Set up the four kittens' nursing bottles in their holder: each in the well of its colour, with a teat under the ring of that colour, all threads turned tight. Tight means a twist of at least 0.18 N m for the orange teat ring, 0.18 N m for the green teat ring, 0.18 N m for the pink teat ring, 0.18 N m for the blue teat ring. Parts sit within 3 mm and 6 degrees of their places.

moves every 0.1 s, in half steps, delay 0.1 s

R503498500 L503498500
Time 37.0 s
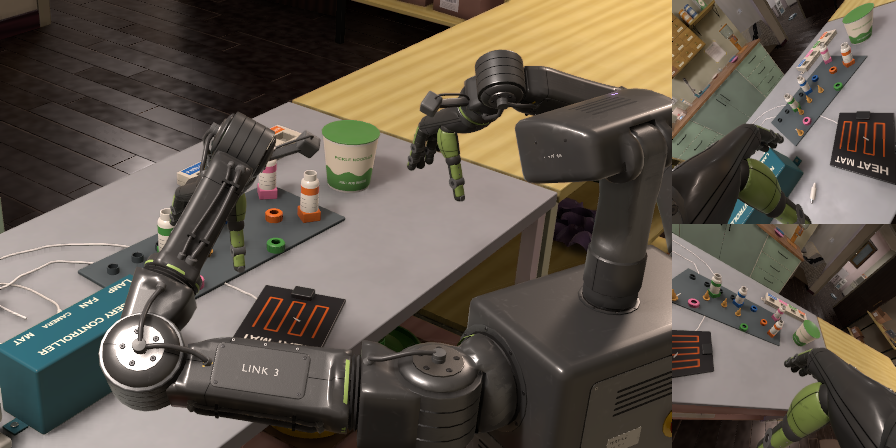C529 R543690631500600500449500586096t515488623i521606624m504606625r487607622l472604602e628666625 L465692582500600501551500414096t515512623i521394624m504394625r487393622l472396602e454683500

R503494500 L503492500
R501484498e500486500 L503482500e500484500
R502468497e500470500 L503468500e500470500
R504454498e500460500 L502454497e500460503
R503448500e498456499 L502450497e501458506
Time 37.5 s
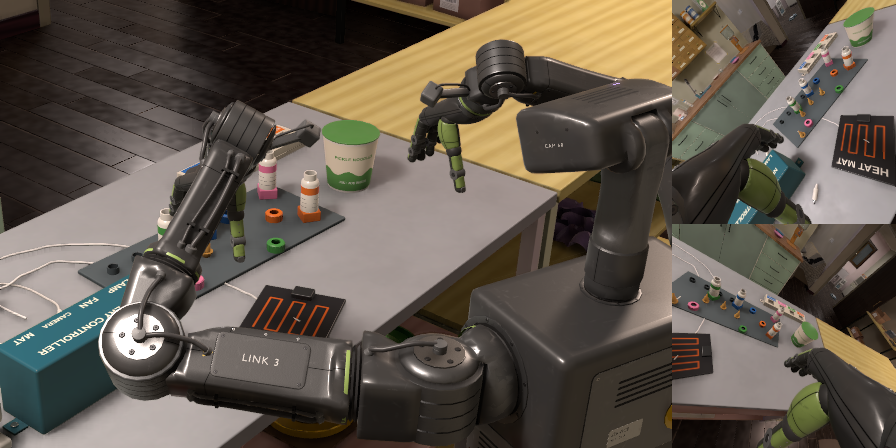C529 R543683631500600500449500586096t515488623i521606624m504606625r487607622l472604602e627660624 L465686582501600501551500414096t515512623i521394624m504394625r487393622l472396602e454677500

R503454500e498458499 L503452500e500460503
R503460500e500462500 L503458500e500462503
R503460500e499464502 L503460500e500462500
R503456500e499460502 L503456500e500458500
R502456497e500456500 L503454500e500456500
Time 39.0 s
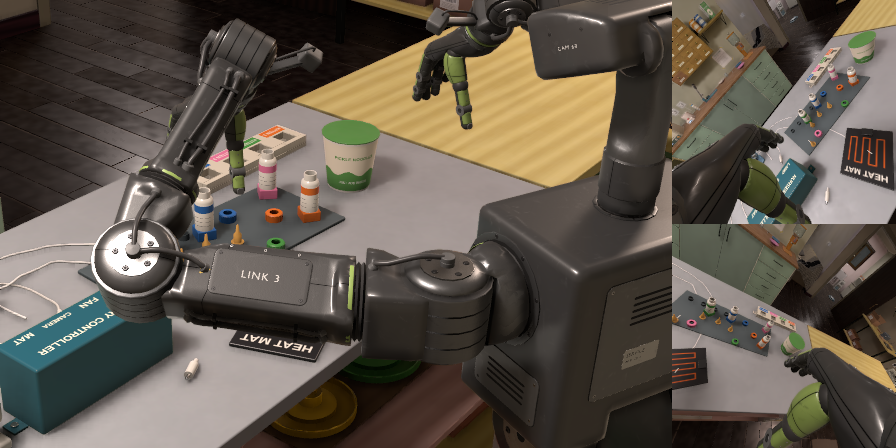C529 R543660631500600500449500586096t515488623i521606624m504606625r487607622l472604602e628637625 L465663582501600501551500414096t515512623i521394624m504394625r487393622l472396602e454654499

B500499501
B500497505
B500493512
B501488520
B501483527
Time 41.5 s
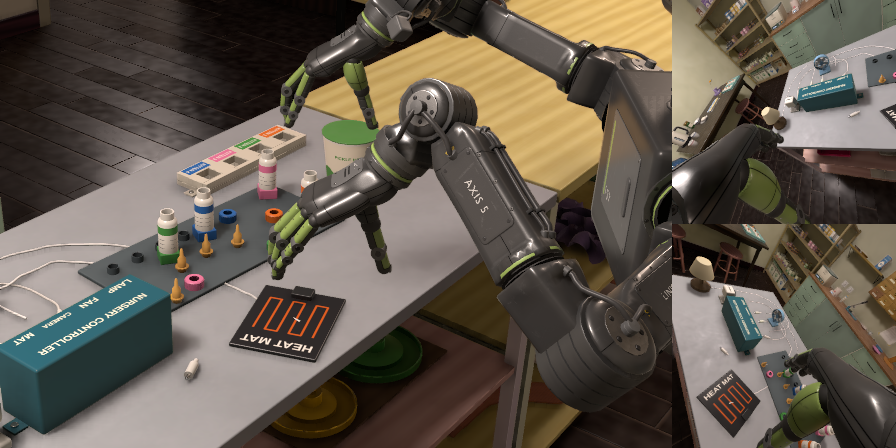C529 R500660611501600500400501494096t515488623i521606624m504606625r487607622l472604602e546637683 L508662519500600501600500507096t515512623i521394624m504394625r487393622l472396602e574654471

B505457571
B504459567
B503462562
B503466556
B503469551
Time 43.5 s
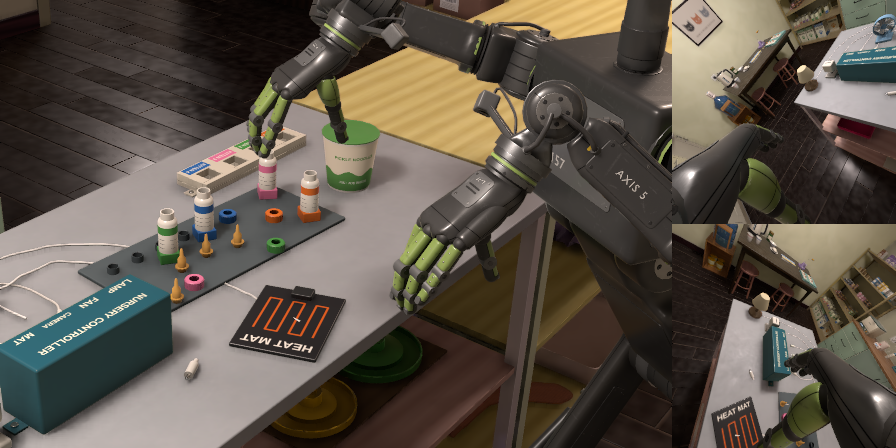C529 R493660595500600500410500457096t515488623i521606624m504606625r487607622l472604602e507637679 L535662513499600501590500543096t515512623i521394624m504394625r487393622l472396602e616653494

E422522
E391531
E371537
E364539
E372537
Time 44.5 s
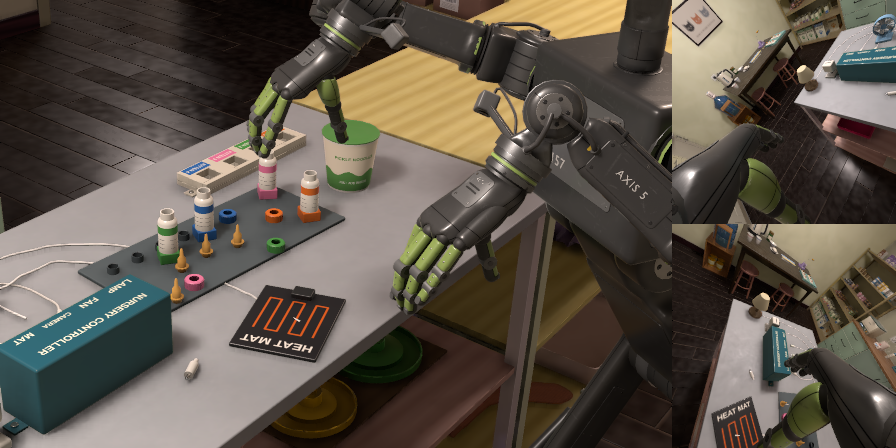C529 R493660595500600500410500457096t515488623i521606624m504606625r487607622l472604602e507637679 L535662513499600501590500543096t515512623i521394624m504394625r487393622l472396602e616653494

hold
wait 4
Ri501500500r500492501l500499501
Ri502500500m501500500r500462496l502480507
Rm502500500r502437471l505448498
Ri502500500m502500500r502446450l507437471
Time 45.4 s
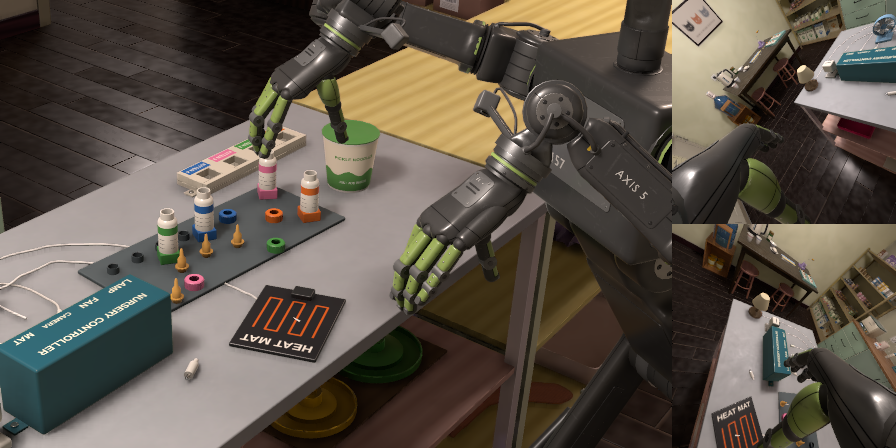C529 R493660595500600500410501457096t515488623i523605624m505606625r488554607l475567607e507637679 L535662513499600501590500543096t515512623i521394624m504394625r487393622l472396602e616653494

Rr502473451l505458452
Rr501495472
Rl500500482
hold
Rr500500498l501500498
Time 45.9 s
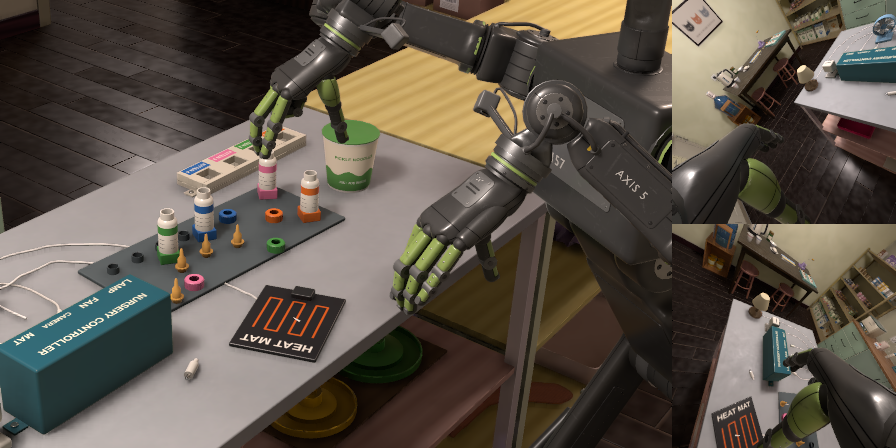C529 R493660595500600500410500457096t515488623i524605624m506606625r490540567l478538561e507637679 L535662513499600501590500543096t515512623i521394624m504394625r487393622l472396602e616653494

R504500500497500497500
R509504496494502492500r500500499
R514508492489502485500
R520510487484504479500e498510505
R526512484481506471500e497516508
R533512481476506465500e497520508
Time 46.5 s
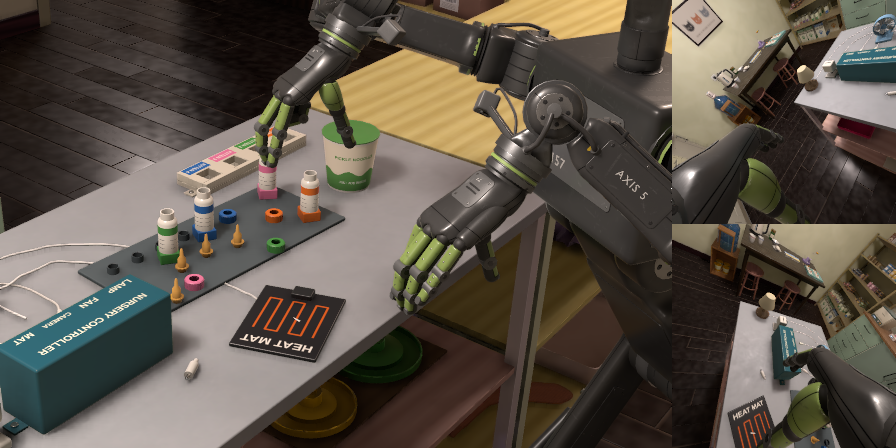C529 R497662592514599491409509459096t515488623i524605624m506606625r490540566l479539560e506640680 L535662513499600501590500543096t515512623i521394624m504394625r487393622l472396602e616653494

R538510477472508457500e496524511
R541504475469512450500e496528511
R545496473469516444500e496532511
R547488473467520436500e497534512
R545476473465524426500e498538514
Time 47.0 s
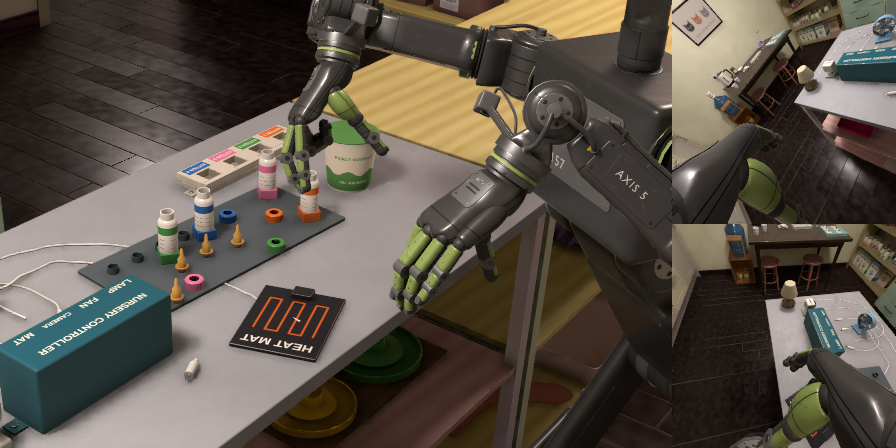C529 R511662582556572459418543463096t515488623i524605624m506606625r490540566l479539560e505647683 L535662513499600501590500543096t515512623i521394624m504394625r487393622l472396602e616653494

R538464477465526417500e499538518
R529450481467528410500e501542522
R516438486470532402500e503544523
R497428493473534394500e504542524
R476424500474532387500e506542524
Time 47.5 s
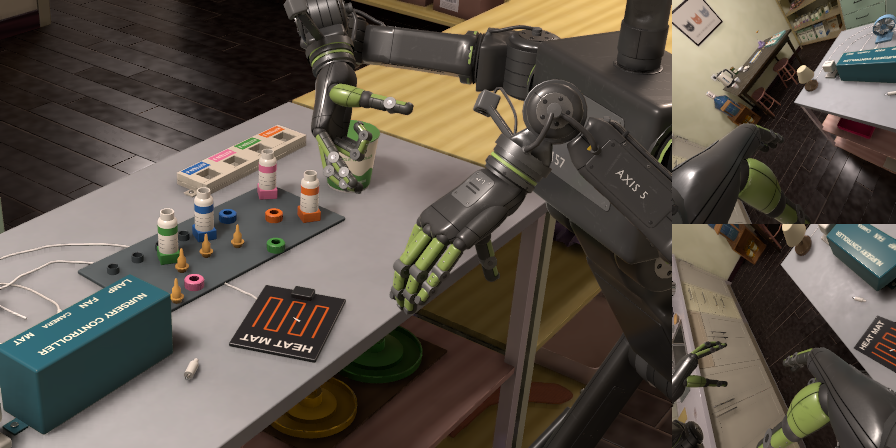C529 R517645576569495428467587462096t515488623i524605624m506606625r490540566l479539560e506658689 L535663513499600501590500543096t515512623i521394624m504394625r487393622l472396602e616654494

R453422512475532380500
R429426523478530372500
R405438533480526365500
R384456545479524363500
R371478555477520359500e519542533
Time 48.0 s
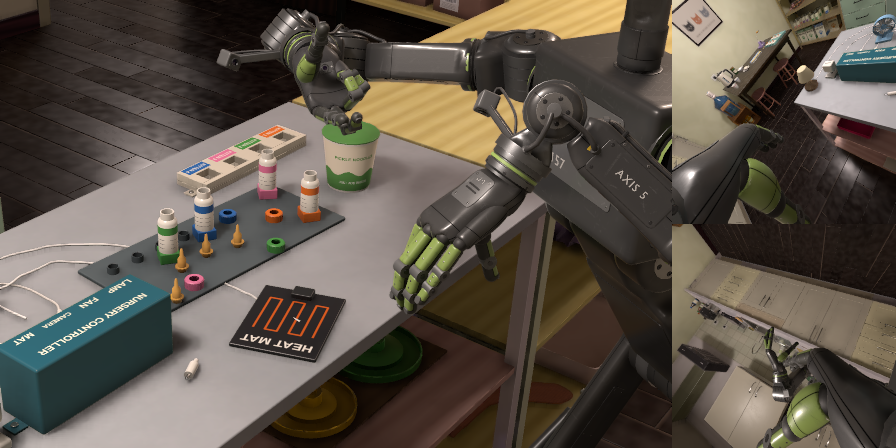C529 R496627580504436424549568445096t515488623i524605624m506606625r490540566l479539560e509670697 L535662513499600501590500543096t515512623i521394624m504394625r487393622l472396602e616653494

R363504565476516356500e521534537
R359530576473514355500e522534536
R362554583468512354500
R372576587463512357500
R385596590460514360500
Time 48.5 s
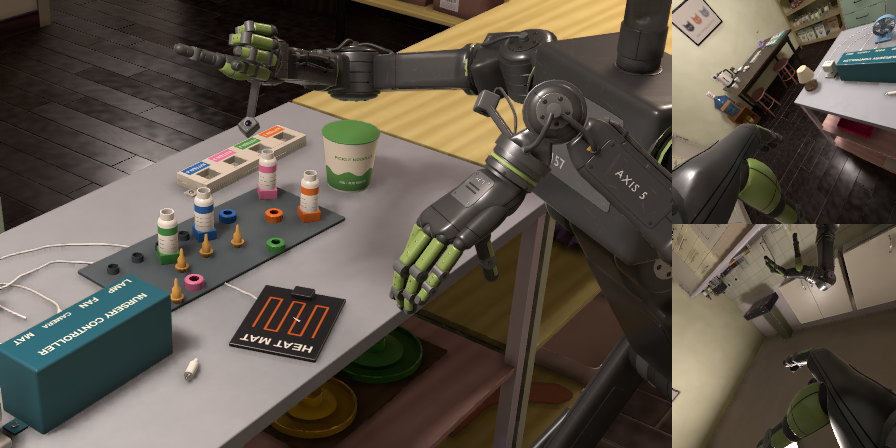C529 R455635600422477442562460432096t515488623i524605624m506606625r490540566l479539560e516679707 L535662513499600501590500543096t515512623i521394624m504394625r487393622l472396602e616654494

R398610595460518365500
R416618601461524373500
R436616603464530385500
R458606597476534401500e520514522
R477590591489532422500e516510517
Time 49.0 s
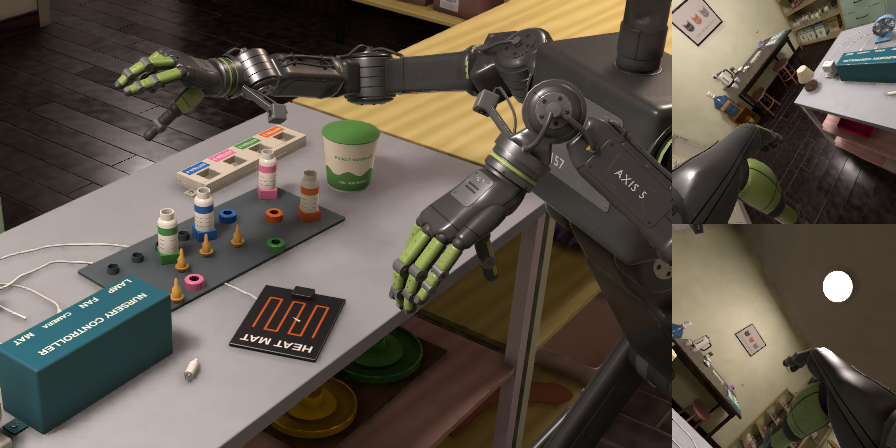C529 R432669627431555453464418455096t515488623i524605624m506606625r490540566l479539560e523683716 L535662513499600501590500543096t515512623i521394624m504394625r487393622l472396602e616654494

R491572585502528436500e513504514
R502558578511524447500e507496510
R510546572518518457500e506496508
R517536569521514464500e505498507
R522526565521510469500e502496505
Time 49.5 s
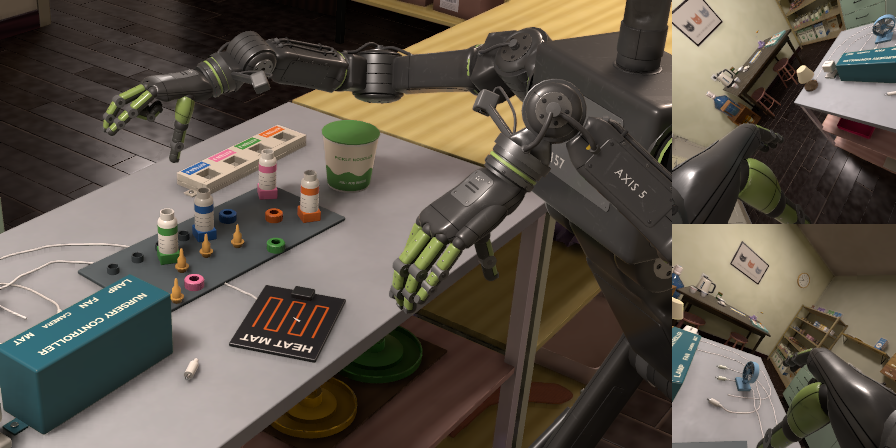C529 R432689652463589473417455466096t515488623i524605624m506606625r490540566l479539560e525683720 L535662513499600500590500543096t515512623i521394624m504394625r487393622l472396602e616653494

R526520559522504471500e502496504
R530516552521502473500e499494503
R532510547518500477500e502496504
R532508543516498477500e501496502
R531504536515496480500e500498500
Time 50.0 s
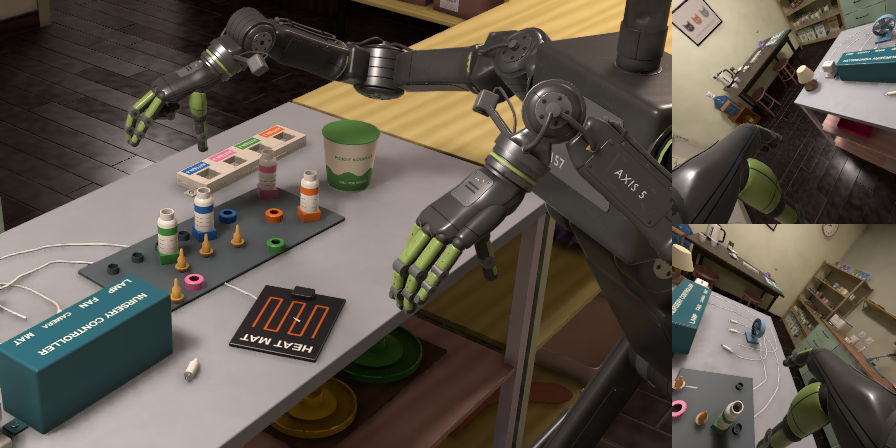C529 R441695667486599490409483461096t515488623i524605624m506606625r490540566l479539560e526681722 L535662513499600500590500543096t515512623i521394624m504394625r487393622l472396602e616653494

R529502531512496484500e498496501
R527502525511496484500e500500500
R522498521508496488500e497498497
R517498514505498491500
R513498510504498494500
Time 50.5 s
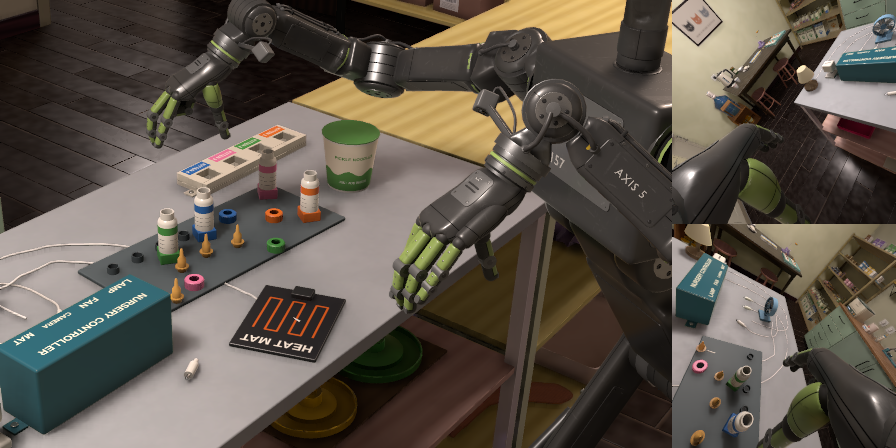C529 R447695674498600498410497458096t515488623i524605624m506606625r490540566l479539560e526680722 L535662513499600500590500543096t515512623i521394624m504394625r487393622l472396602e616654494

R509498505
R505498502502500499500
hold
hold
hold
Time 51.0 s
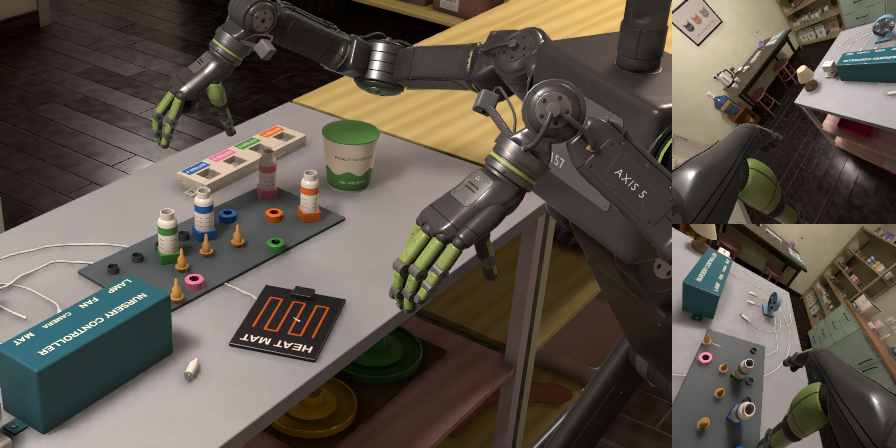C529 R448696675500600500410500457096t515488623i524605624m506606625r490540566l479539560e527680723 L535662513499600500590500543096t515512623i521394624m504394625r487393622l472396602e616654494

hold
R504496500
R504494500
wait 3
R505510498500498500500t500511501i500485501m500488500
R507526497500494500500
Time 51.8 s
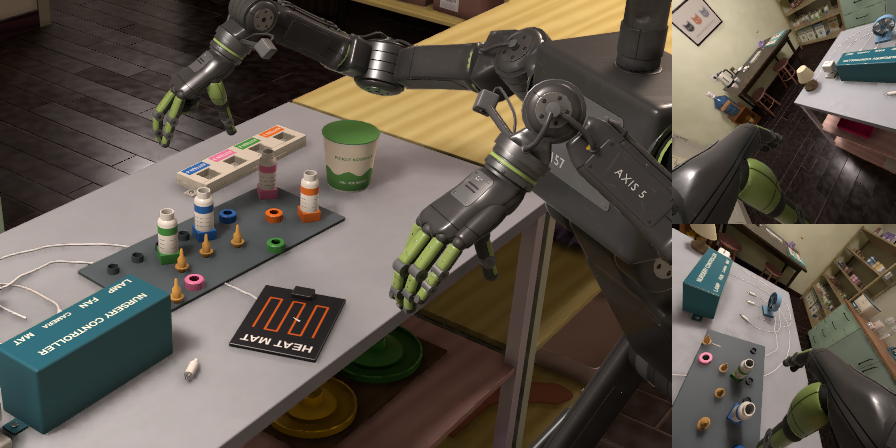C529 R449697674500600500410500456090t515493624i524597626m506600625r490540566l479539560e527680723 L535662513499600500590500543096t515512623i521394624m504394625r487393622l472396602e616654494

R507542497500494500500t500513501i500487500m500488500
R507552497500494500500t500512500i500490500m500488500
R507556495500492500500t500513500i500488500m500488500
R507550495500492500500t500512500i500489500m500488500
R505536498t500510500i500495500m500494500
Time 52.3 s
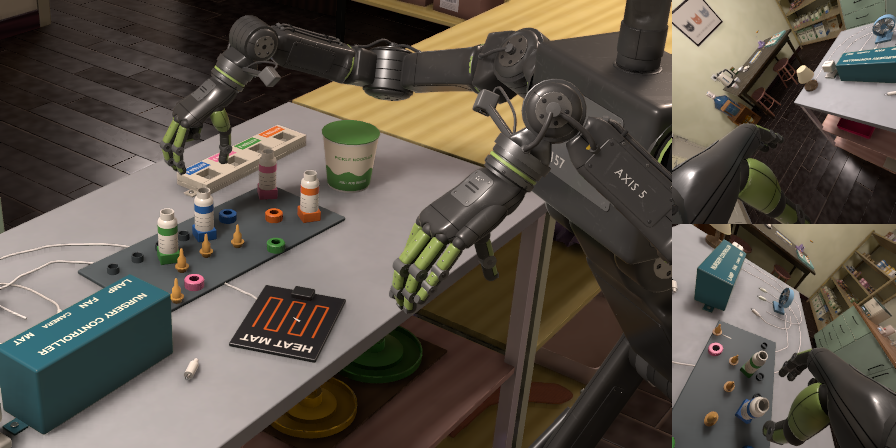C529 R450710673501600500413501450056t515511624i524580626m506583625r490540566l479539560e531684725 L535662513499600500590500543096t515512623i521394624m504394625r487393622l472396602e616654494

R504522498501496502500t500504500i500497500m500495500
R504510498t500503500m500496500
Rt500503500i500497500
Rt501516498i499491499m500492498r500501498l500500498
Rt500505499i500497499m500497499r500500499l500500499
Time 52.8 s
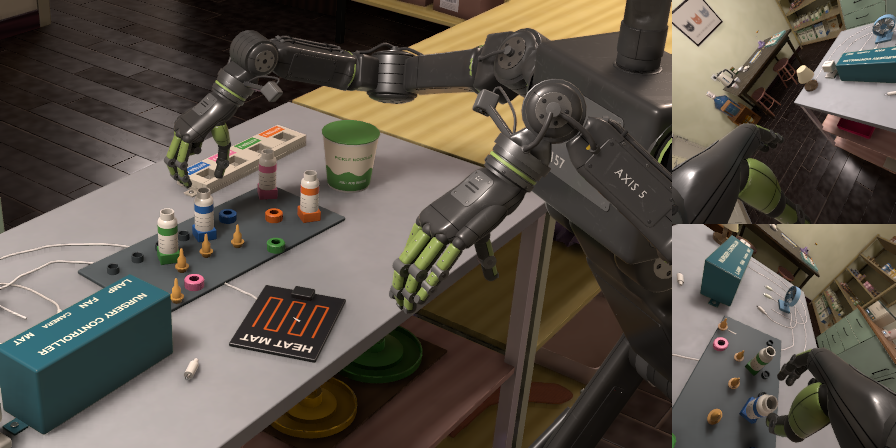C529 R450713673500600501414500449041t515519624i524574625m506576625r490540566l479539560e532685725 L535662513499600500590500543096t515512623i521394624m504394625r487393622l472396602e616654494

R503498501t500497500i500502500m500501500r500500501
R503508501r500500501l500500501
R502520499
R502536499
R502546499
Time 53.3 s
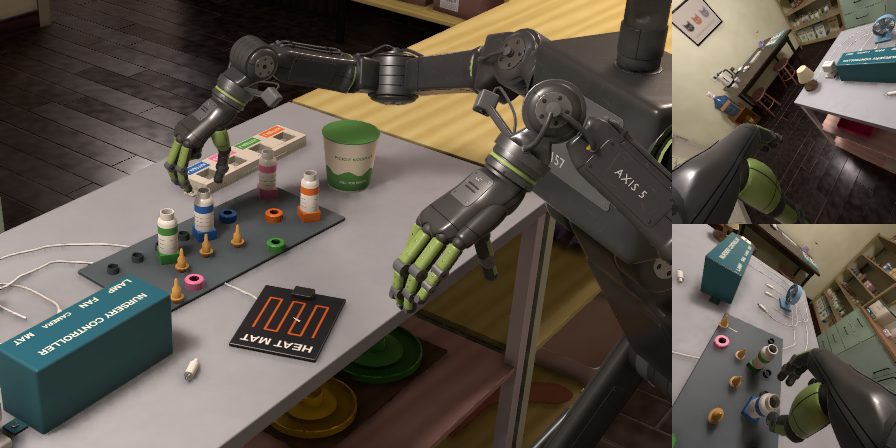C529 R450720673500600501414500449044t515517624i524576625m506577625r490540566l479539560e533687725 L535662513499600500590500543096t515512623i521394624m504394625r487393622l472396602e616654494

R502546499
R502538499
R502526499
R502514499
hold
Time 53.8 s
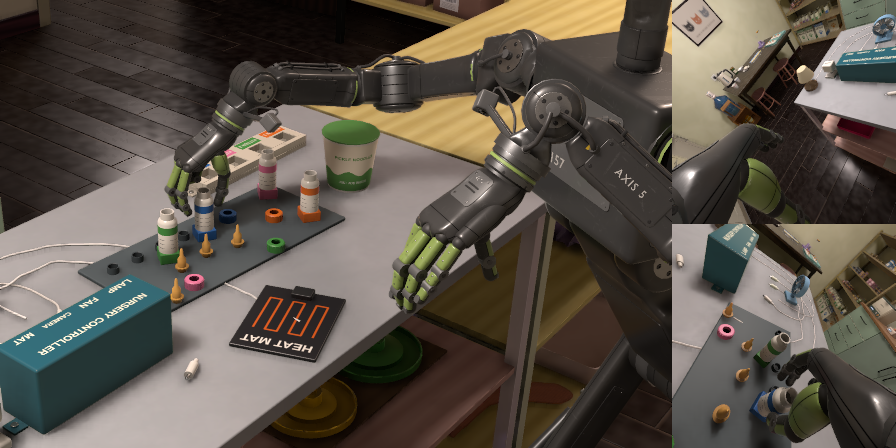C529 R450728673500600500414500449044t515517624i524576625m506577625r490540566l479539560e534690725 L535662513499600500590500543096t515512623i521394624m504394625r487393622l472396602e616654494

hold
hold
R503498501498502501500t500506500i500495500m500495500
R503498501498506501500
Ri500495500
Rt500504500i500495500m500495500
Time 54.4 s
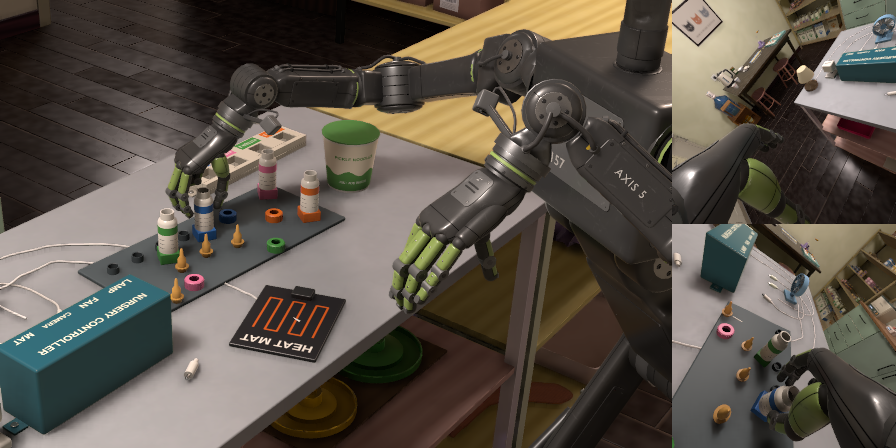C529 R450728673500600500413500451036t515522624i524572625m506573625r490540566l479539560e535690725 L535662513499600500590500543096t515512623i521394624m504394625r487393622l472396602e616654494

Rt500504500i500495500
Ri500495500m500496500
Rt500504500i500495500m500495500
Rt500499500i500495500m501500500
Rt500501500i500499500m501500500
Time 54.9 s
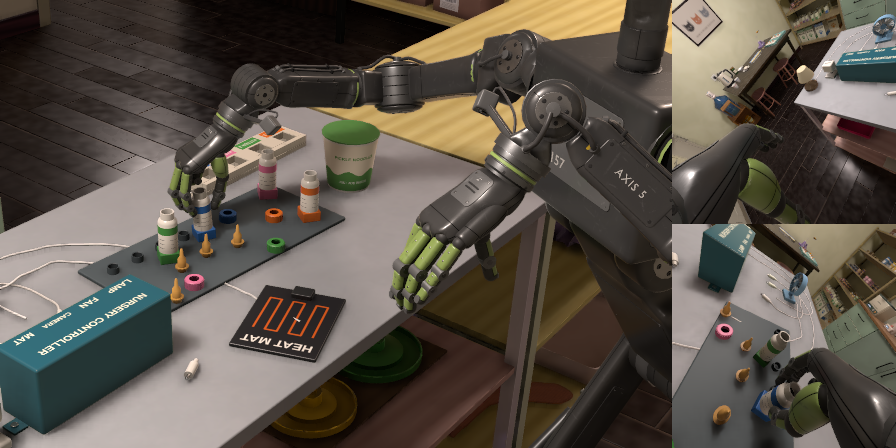C529 R450728673500600500413500451027t515524625i524565626m506568626r490540566l479539560e535690725 L535662513499600500590500543096t515512623i521394624m504394625r487393622l472396602e616654494

Rt500508498i499498499m500498499r500500499l500500499
Rt501515496i499496498m499494498r500500497l501500497
Rt501514497i499495498
Ri499494499m500493498r500500497l501501497
Rt501511498r500500497l501501497
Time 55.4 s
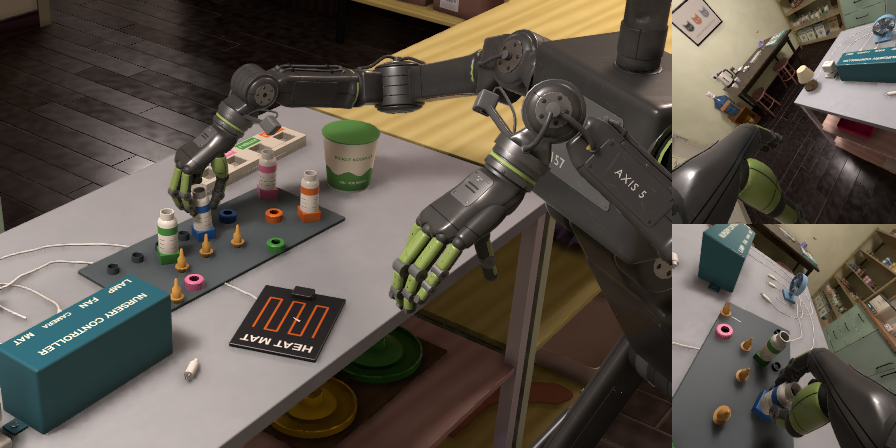C529 R450728673500600500413500451025t515527624i523565625m506568625r490540563l479539557e535690725 L535662513499600500590500543096t515512623i521394624m504394625r487393622l472396602e616654494

hold
R502494499t501512497r500500497l500500498
R502484499500496500500r500500497l500500498
R503472501t501513497l500500498
R502460514500510500500i499494498r500501498l500501498
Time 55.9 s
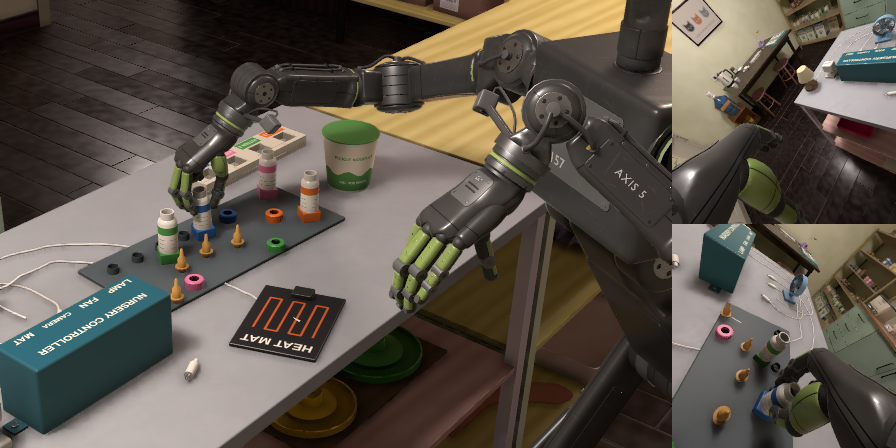C529 R450726673500600500414500450025t515526624i523564626m506567625r490540559l479540553e534689725 L535662513499600500590500543096t515512623i521394624m504394625r487393622l472396602e616654494

R501454528500526500500t501514497m500493498r500501498
R502456543500534500500m500492497l500501499
R499466557500536500500t501514496r499501499l500501499
R499476566500534500500
R499482568500534500500i500494498r500501499
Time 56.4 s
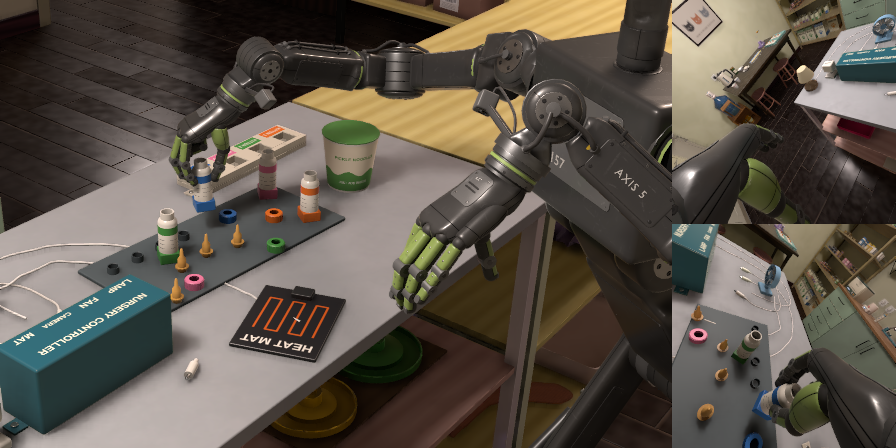C529 R449716686500600500403500477023t515527624i523564625m507567625r490541557l478542551e537683731 L535662513499600500590500543096t515512623i521394624m504394625r487393622l472396602e616654494

R499488568500534500500t501515496r500502499
R499490568500534500500
R498490569500534500500m499491497
R498490569502534499500t501516496
R499492568502534499500
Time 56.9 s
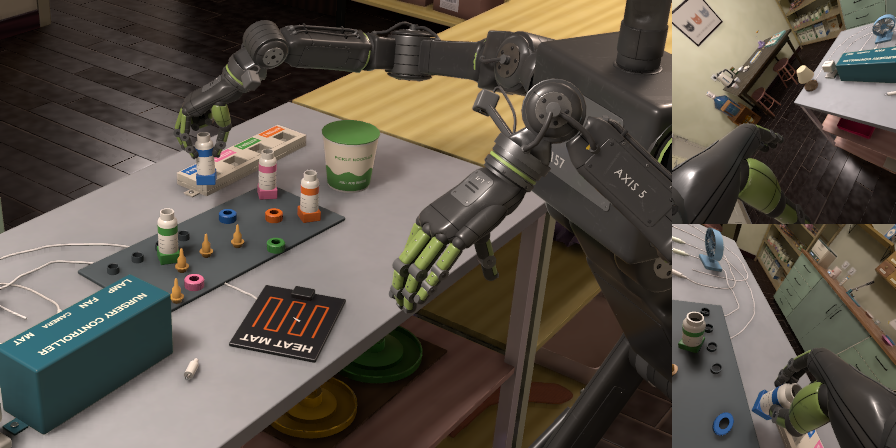C529 R448714703500600500400500506023t515527624i524563625m506567625r490543556l478542551e541677736 L535662514499600500590500543096t515512623i521394624m504394625r487393622l472396602e616654494

R499492568500534500500
R499496568500534500500
R499500568500534500500
R501508556500534500500
R502516543500532500500
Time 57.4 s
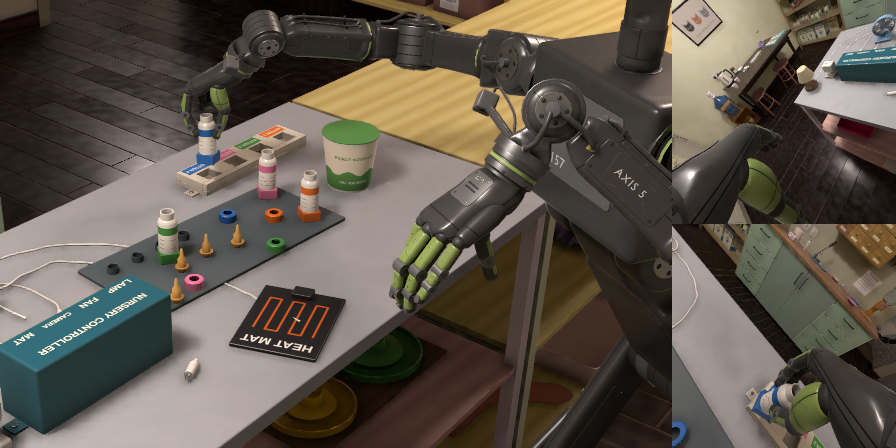C529 R447713722500600499407500537023t515527624i524563625m506567625r490543556l478542551e542674738 L535662514499600500590500543096t515512623i521394624m504394625r487393622l472396602e616654494

R502518523502526499500
R501516508502518499500
hold
R504500498501502502500
hold
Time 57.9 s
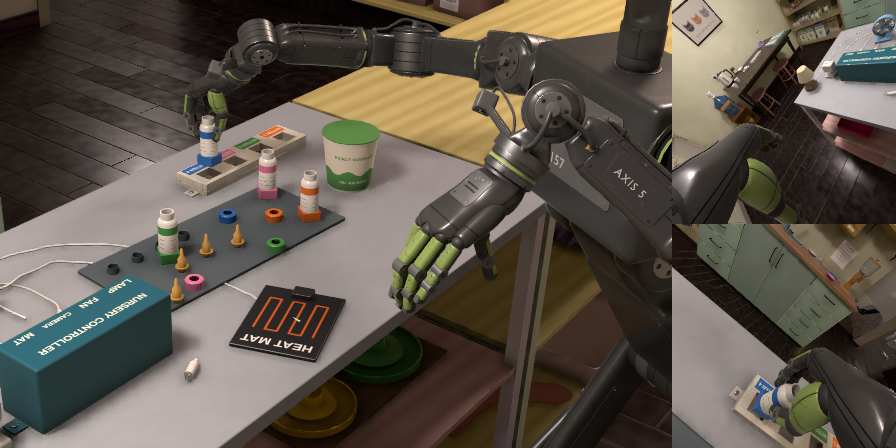C529 R447718726500600500415500553023t515527624i524563625m506567625r490543556l478542551e541677736 L534662514500600500590500543096t515512623i521394624m504394625r487393622l472396602e616654494

hold
R502498499502502499500
R502500499505508502500
R502504499511514504500
R504508498508512503500
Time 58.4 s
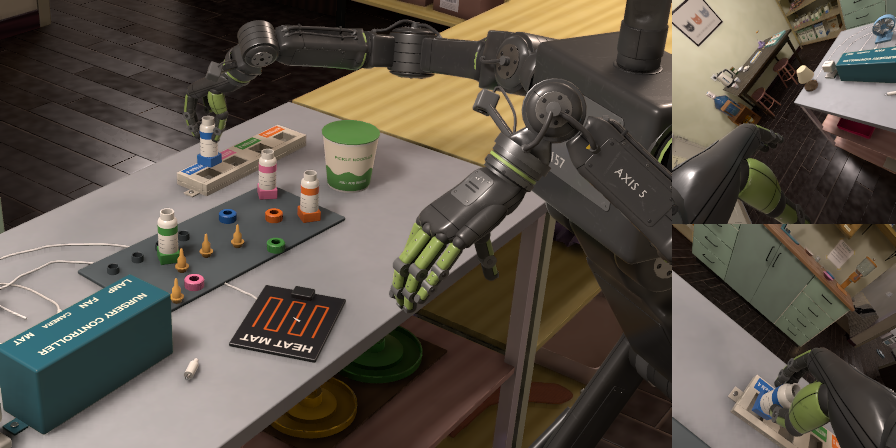C529 R447719727499600504418496558023t515527624i524563625m506567625r490543556l478542551e541678735 L535662514499600500590500543096t515512623i521394624m504394625r487393622l472396602e616654494

R504510498
R504508498
R502508499
R502508499
R502508499
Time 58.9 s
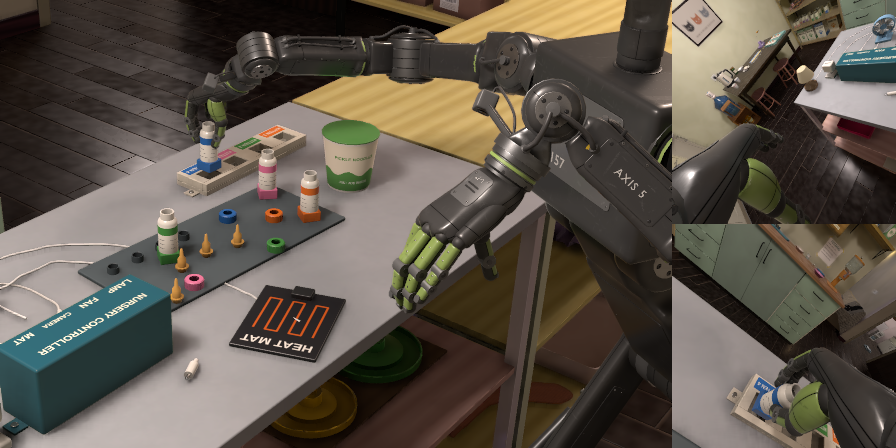C529 R447722726498600505420496559023t515527624i524563625m506567625r490543556l478542551e540680735 L535662514499600500590500543096t515512623i521394624m504394625r487393622l472396602e616654494

R504508500t500516495i498494498
R504508500
R502508499
R502508499
R504508498
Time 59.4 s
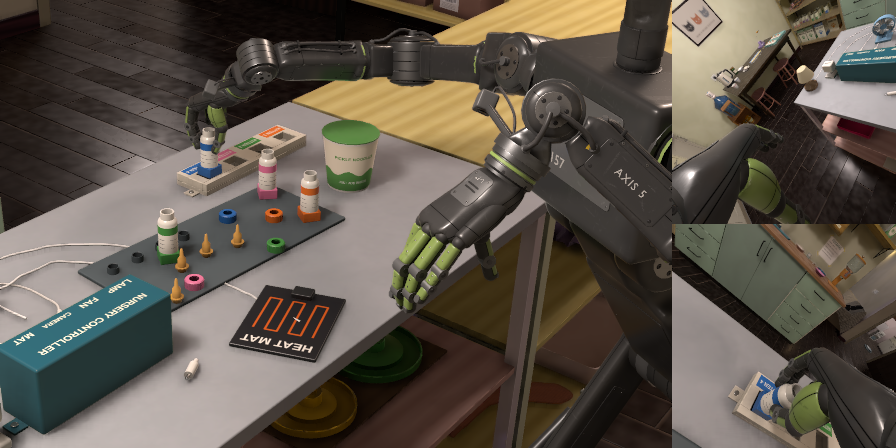C529 R447725727498600505420496559023t515527624i523563625m506568625r490543556l478542551e541681734 L535662514499600500590500543096t515512623i521394624m504394625r487393622l472396602e616654494

R504508498
R504508498
R502508499
R502508499
R504508498
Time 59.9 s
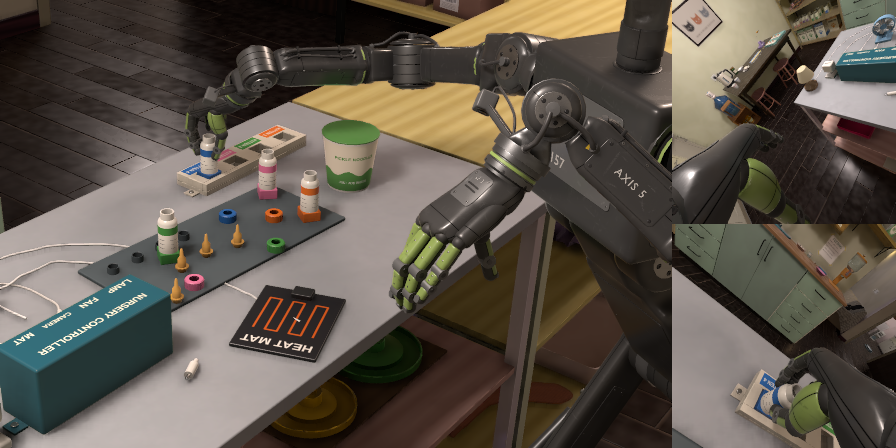C529 R447728726498600505420495559023t515527624i523563625m506567625r490543556l478542551e541682734 L535662514499600500590500543096t515512623i521394624m504394625r487393622l472396602e616654494

R504508498
R502496499
hold
hold
hold
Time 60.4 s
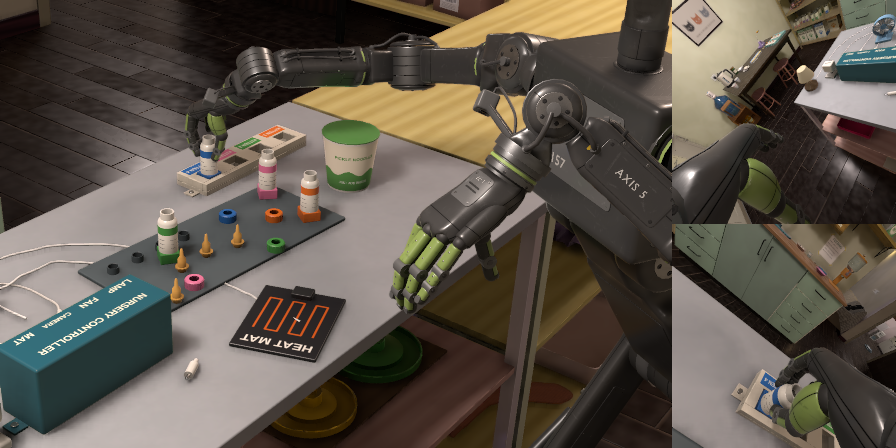C529 R447728726498600505420495559023t515527624i523563625m506567625r490543556l478542551e541682734 L535662514499600500590500543096t515512623i521394624m504394625r487393622l472396602e616654494

R504498500
hold
Rt500513497i499496499m501492497
Rt500505499i500498500m500497499
R504496498t500499500i500501500m500501500
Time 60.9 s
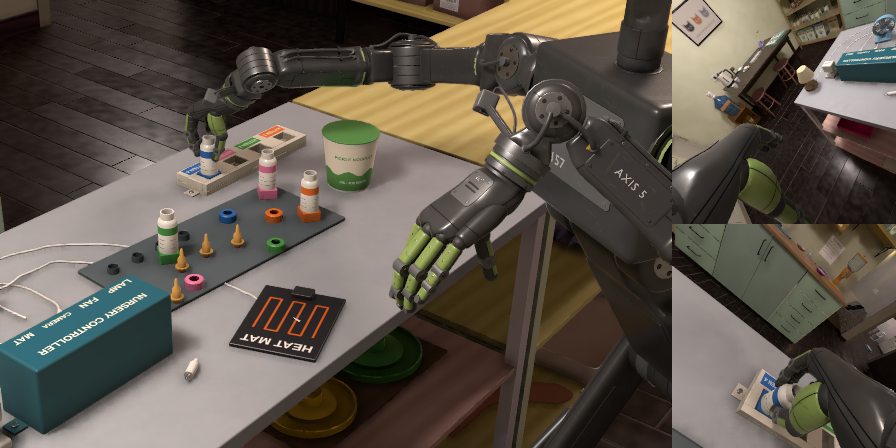C529 R447728726498600505420495559024t515526624i523564625m506568625r490543556l478542551e541682734 L535662514499600500590500543096t515512623i521394624m504394625r487393622l472396602e616654494

R504494498t500497500i500503500m499503500
R502492499t500495500i500505500m500505500
R503482501496500500500t500491500i500512500m500510500r500499502l500499501
R501470502489498496500t500493500m500507500r500498506l501498505
R503450501492486497500r500498504l500499504
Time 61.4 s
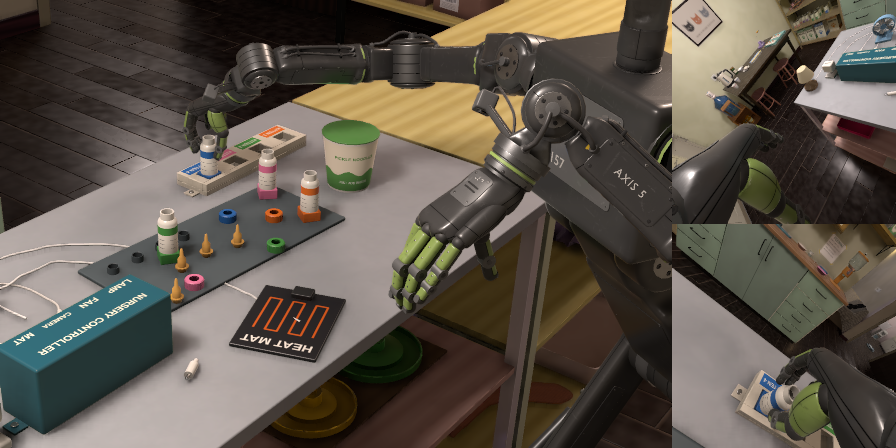C529 R447725726500600502419499559042t515518624i523574625m506577625r490542558l478541553e541681734 L535662514499600500590500543096t515512623i521394624m504394625r487393622l472396602e616654494

R506438499497472499500r500497504l500499503
R523442492500466500500m501499500r500498504l501498503e526460528
R538454481498466501500e535488524
R550470476498466501500l501499503e541528514
R565486474500464500500r500501502e549560507
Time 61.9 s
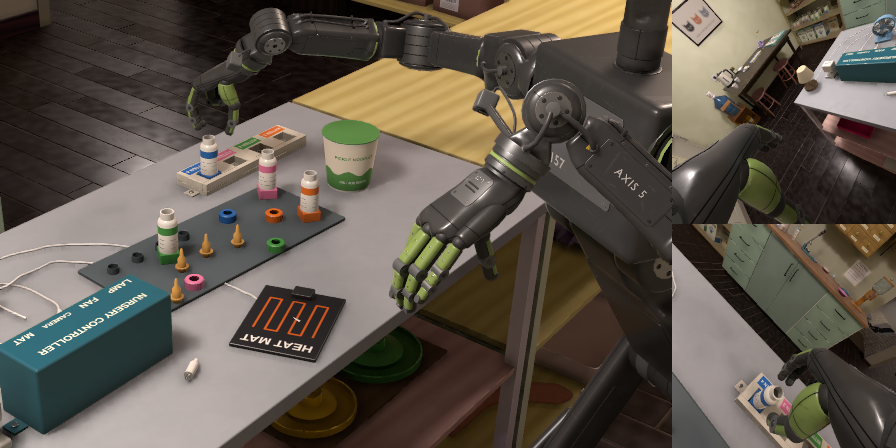C529 R453712723500600500406500533045t515517624i523577625m507577625r490539564l479538558e548677740 L535662514499600500590500543096t515512623i521394624m504394625r487393622l472396602e616653494

R574498474500462500500e555568502
R576500473500462500500l500501501
R572500475500464500500
R562504477500462500500
R547508482500466500500
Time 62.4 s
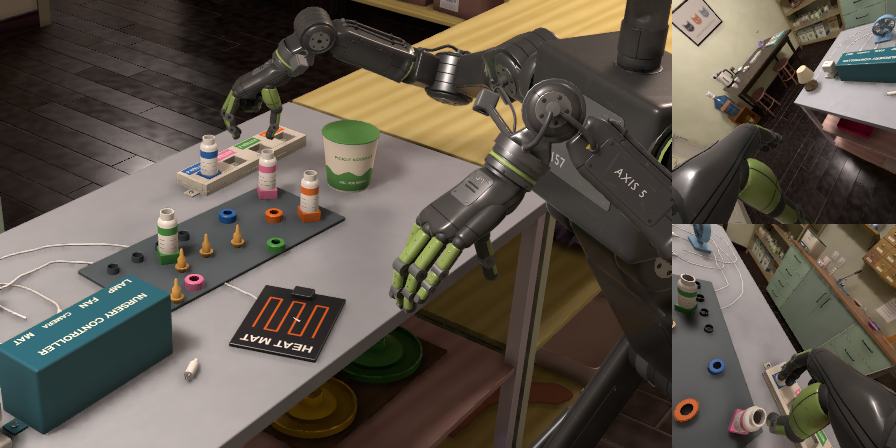C529 R472713717500600500400500498045t515517624i523577625m507576625r490540566l479539559e563693740 L535662514499600500590500543096t515512623i521394624m504394625r487393622l472396602e616653494

R529510487500474500500
R515510494500484500500
hold
hold
hold
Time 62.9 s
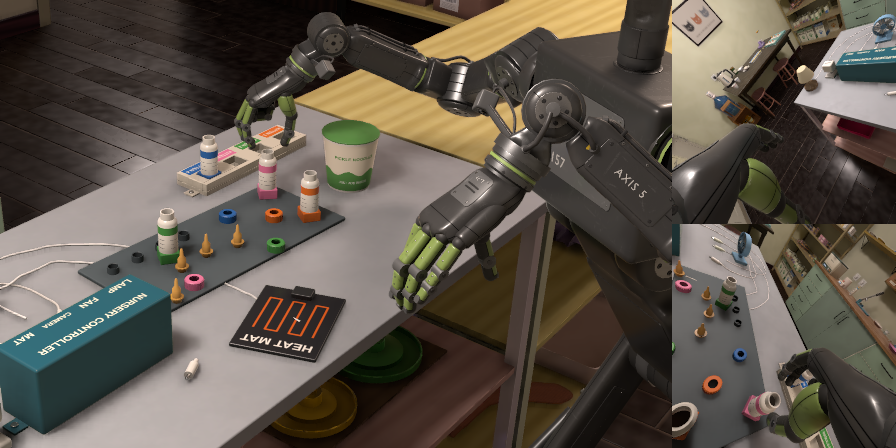C529 R476715715499600500401499485045t515517624i523577625m507576625r490540566l479539559e566696739 L535662514499600500590500543096t515512623i521394624m504394625r487393622l472396602e616653494

hold
R504512498
R504528500
R503542501
R503548501
R502538499
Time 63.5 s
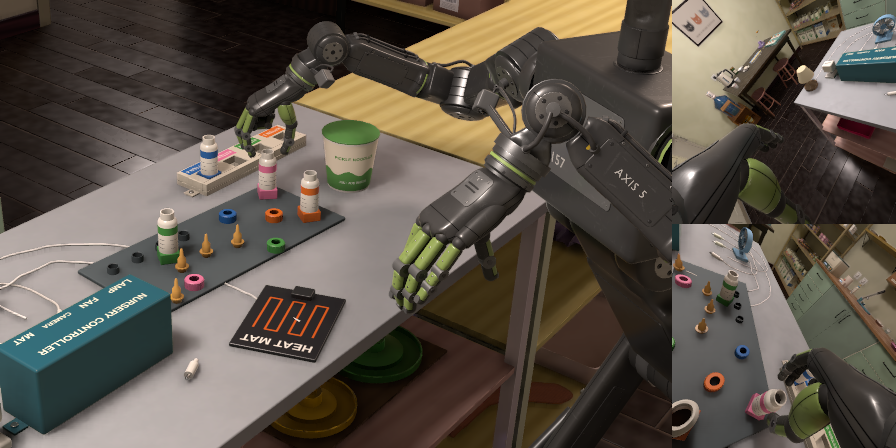C529 R476724715500600500401500485045t515517624i523577625m507576625r490540566l479539559e569699738 L535662514499600500590500543096t515512623i521394624m504394625r487393622l472396602e616653494

R502522499
R502506499500500500500
hold
hold
R502498499500502500500t500505500i500496500m500495500
